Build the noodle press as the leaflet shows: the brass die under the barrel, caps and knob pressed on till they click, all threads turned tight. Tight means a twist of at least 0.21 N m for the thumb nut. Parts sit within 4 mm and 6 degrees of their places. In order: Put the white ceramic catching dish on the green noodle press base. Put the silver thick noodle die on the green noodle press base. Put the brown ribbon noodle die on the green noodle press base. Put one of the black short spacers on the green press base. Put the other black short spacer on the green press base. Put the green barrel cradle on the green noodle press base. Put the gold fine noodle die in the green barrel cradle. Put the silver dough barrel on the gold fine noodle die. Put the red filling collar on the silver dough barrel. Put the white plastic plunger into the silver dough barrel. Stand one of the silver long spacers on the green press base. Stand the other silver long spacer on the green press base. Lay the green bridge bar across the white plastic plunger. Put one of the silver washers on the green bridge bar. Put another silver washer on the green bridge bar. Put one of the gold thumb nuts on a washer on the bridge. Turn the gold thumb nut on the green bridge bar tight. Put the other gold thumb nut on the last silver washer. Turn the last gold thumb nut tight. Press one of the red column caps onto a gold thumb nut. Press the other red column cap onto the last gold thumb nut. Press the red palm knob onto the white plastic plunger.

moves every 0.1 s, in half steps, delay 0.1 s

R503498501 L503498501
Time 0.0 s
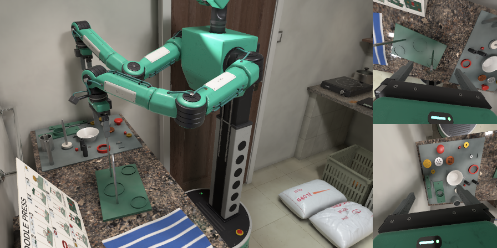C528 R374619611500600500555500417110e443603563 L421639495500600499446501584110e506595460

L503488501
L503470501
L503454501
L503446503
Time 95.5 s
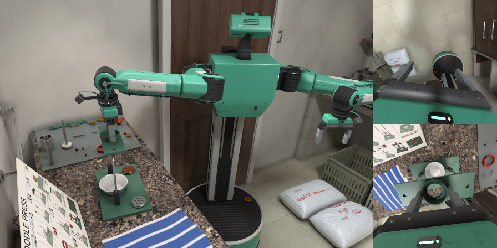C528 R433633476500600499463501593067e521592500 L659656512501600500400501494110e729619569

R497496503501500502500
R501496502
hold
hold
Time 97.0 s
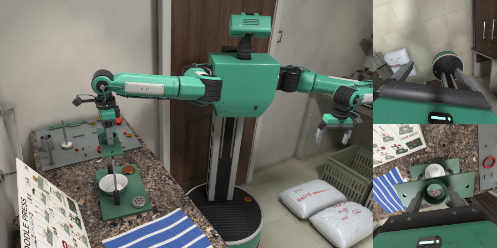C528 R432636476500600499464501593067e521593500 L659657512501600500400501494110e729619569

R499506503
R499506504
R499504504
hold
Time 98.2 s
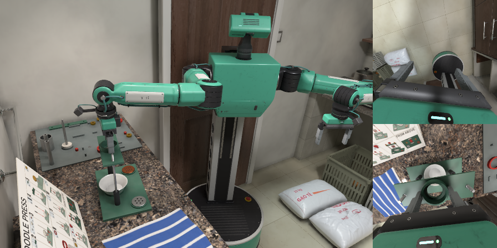C528 R432645476500600499463501593067e522598499 L659657512501600500400501494110e729619569

R499498503
R499514503
R499534503
R499554503
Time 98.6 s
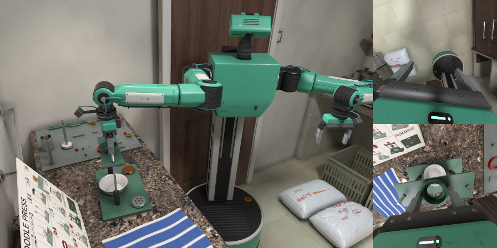C528 R432647476500600499463501593067e522598499 L659656512501600500400501494110e729619569

R499566503
R501574504
R501574502
R499570503
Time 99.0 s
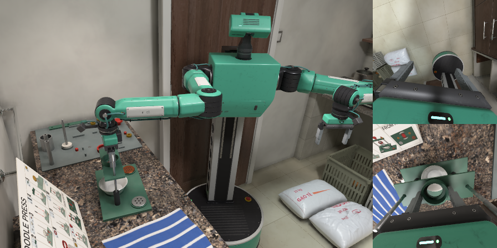C528 R432663476500600499463501593067e522606498 L659657512501600500400501494110e729619569

R499566504
R499552504
R499534503
R499516503
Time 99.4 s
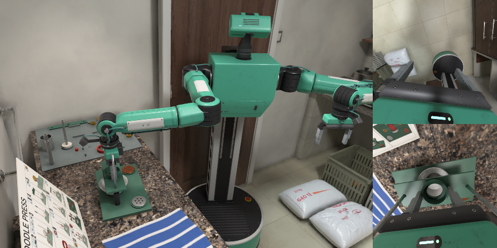C528 R432676476500600499463501593067e522614497 L659657512501600500400501494110e729619569

hold
hold
R501498504500500500515
hold
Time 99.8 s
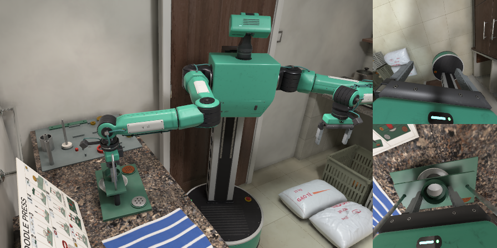C528 R432678476500600499463501593069e522615497 L659657512501600500400501494110e729619569

hold
hold
R498496501
R498480501
R499460503
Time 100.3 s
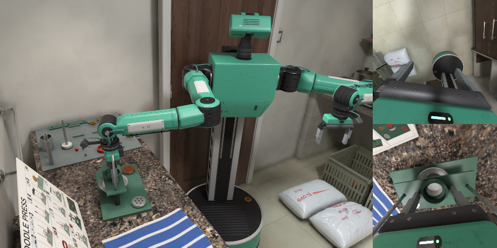C528 R432678476500600500463500593082e522615497 L659657512501600500400501494110e729619569

R499438503
R501422502
R499408503
R499398503
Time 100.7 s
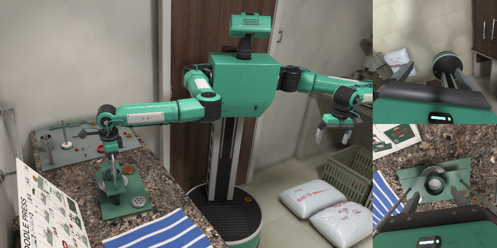C528 R432665476500600499463500593082e522609497 L659657512501600500400501494110e729619569

R499394503
R499394503
R496396508499498498500
R493398519501496497500
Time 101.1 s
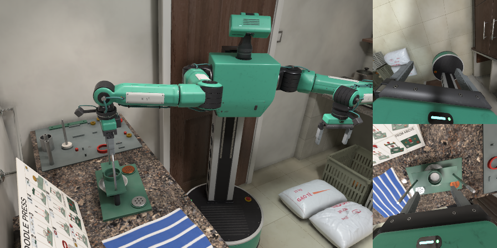C528 R432643476500600499464500593082e522597499 L659657512501600500400501494110e729619569

R486414542501490497500
R477436566501484496500
R471472587503480495500
R467506596505478494500
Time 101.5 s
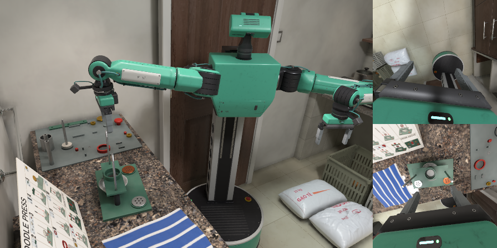C528 R430624484502600500457501590082e518586502 L659657512501600500400501494110e729619569

R468528598505478494500
R467538596505478494500
R469540594505480494500e465498501
R469540596505480494500
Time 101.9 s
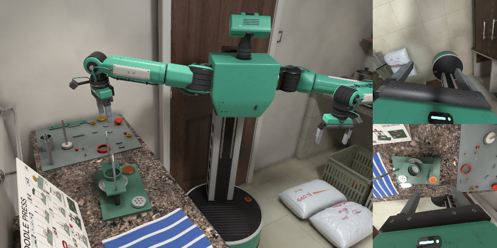C528 R423629505506600503442501582082e511584502 L659657512501600500400501494110e729619569

R468540598505478496500
R467542596505478496500
R469540594505478496500
R469540594505480496500
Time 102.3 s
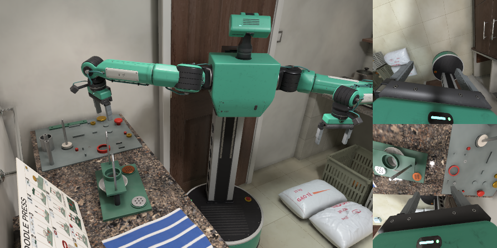C528 R416638526508599507430501571082e501584502 L659656512501600500400501494110e729619569

R469540596505480496500
R469540596505478496500
R469538596505478496500
R469538596506480498500
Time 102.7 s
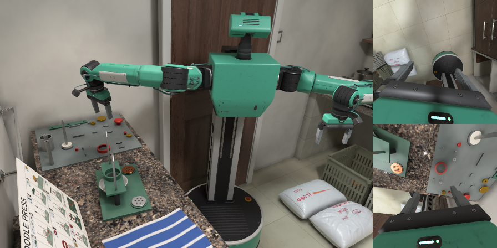C528 R409647546510599512419501559082e488585504 L659656512501600500400501494110e729619569

R469540596506480498500
R469540596506478498500
R469540596506478498500
R469540596506478498500
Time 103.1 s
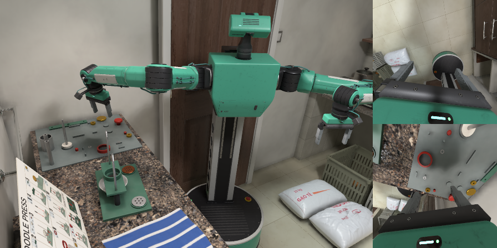C528 R402656566509598518411501545082e473587509 L659656512501600500400501494110e729619569

R469538594506478498500
R467538594506478498500
R467538596506480500500
R469538596506480500500
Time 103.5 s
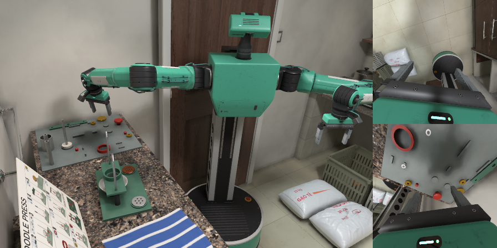C528 R394665587508597523404501529082e458589516 L659656512501600500400501494110e729619569

R469538594508478500500
R469540594508478500500e439526546
R469538594506480500500e440528550
R470536591506480500500
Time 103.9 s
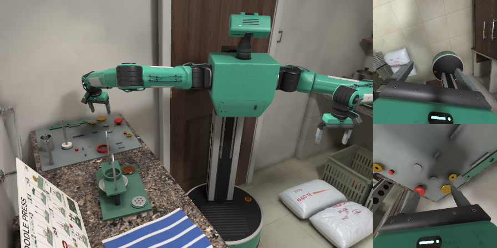C528 R387675607505596529401501513082e443593527 L659656512501600500400501494110e729619569

R473532582504482501500
R477528568504484501500
R483520553505488503500
R489512537503492501500
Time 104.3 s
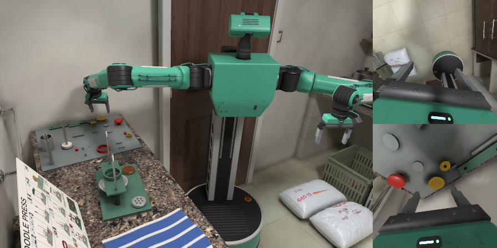C528 R380683626500594533400501499082e431598540 L659656512501600500400501494110e729619569

R495506518
R500500506501498502500
R501498502
hold
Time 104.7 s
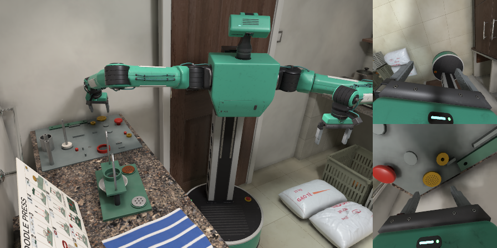C528 R379685629498594534400500496082e429598542 L659656512501600500400501494110e729619569

hold
hold
R503500501
R504498501
hold
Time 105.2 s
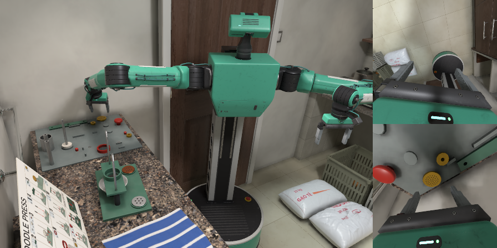C528 R379685629498594534400500496082e429598541 L659656512501600500400501494110e729619569

hold
hold
R505512503500500500493
R506524500
R506530500
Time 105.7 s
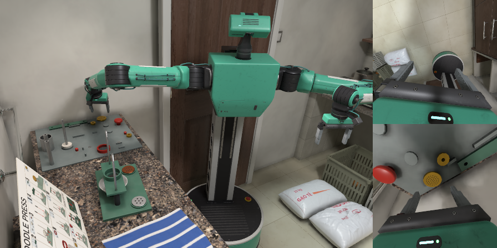C528 R379686629498594534400500496082e429598542 L659656512501600500400501494110e729619569

R504532501499500498500
R503530501
R503522501500500500500
R503510501
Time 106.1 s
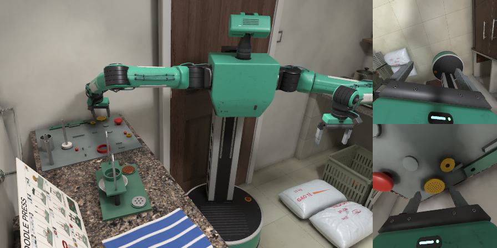C528 R380693629499594534400501496075e428600543 L659656512501600500400501494110e729619569

hold
hold
R501498504
hold
